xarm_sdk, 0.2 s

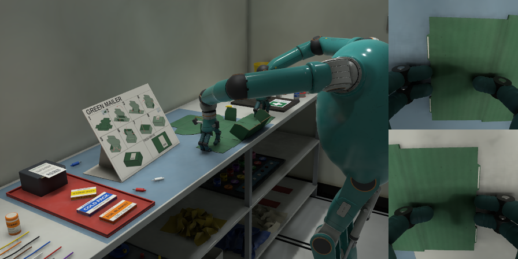R 527 -229 1, 1 9 -100, 0 -100 -9, 46, tips 0 -31 129, 12 31 130, -12 31 130. L 525 251 1, 0 -9 -100, 2 -100 9, 45, tips 0 31 130, 12 -31 130, -12 -31 130. Base. Camera -391 1674 709, 54 -77 -34, -82 -56 -4
right.set_servo_cartesian([527.0, -228.7, 1.3, -174.9, -0.6, 0.0])
right.set_gripper_position(307)
right.move_thumb(0.0, -31.4, 129.1)
right.move_index(11.5, 31.3, 129.8)
right.move_middle(-11.5, 31.4, 129.6)
left.set_servo_cartesian([525.2, 251.2, 1.3, 175.1, -0.1, 0.9])
left.set_gripper_position(306)
left.move_thumb(0.0, 31.2, 129.9)
left.move_index(11.5, -31.1, 129.8)
left.move_middle(-11.5, -31.4, 129.8)
base.move(0.0, 0.0, 0.0)

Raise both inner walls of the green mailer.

right.set_servo_cartesian([526.6, -222.3, -2.2, -174.3, -0.4, 0.1])
right.set_gripper_position(302)
right.move_thumb(0.0, -31.3, 129.1)
right.move_index(11.5, 30.2, 130.6)
right.move_middle(-11.5, 29.9, 130.8)
left.set_servo_cartesian([524.5, 244.7, -1.7, 174.5, 0.0, 0.8])
left.set_gripper_position(298)
left.move_thumb(0.0, 31.1, 129.9)
left.move_index(11.5, -30.5, 130.7)
left.move_middle(-11.5, -30.3, 130.5)
